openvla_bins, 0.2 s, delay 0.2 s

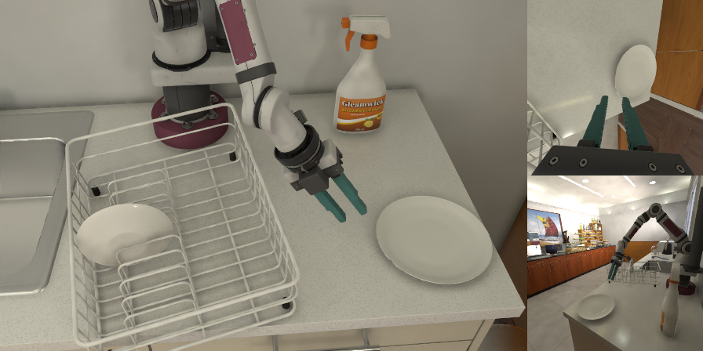R 140 57 821, 56 61 56, 82 -37 -43, 26. Camera 1634, -1 -72 -69

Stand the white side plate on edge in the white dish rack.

131 140 139 127 122 117 82
